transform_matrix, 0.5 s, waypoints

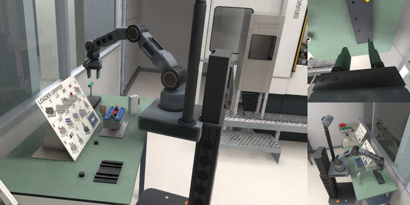R 614 -119 1056, 1 -3 -100, 97 25 1, 46. Base. Camera -263 1348 1516, 28 -89 -34, -94 -32 6
matrix: -0.247 0.969 0.014 0.614 0.968 0.247 -0.030 -0.119 -0.033 0.006 -0.999 1.056; gripper: 0.046
base: 0.000 0.000 0.000

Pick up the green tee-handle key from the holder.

matrix: -0.247 0.969 0.019 0.669 0.968 0.247 -0.031 -0.174 -0.035 0.010 -0.999 1.022
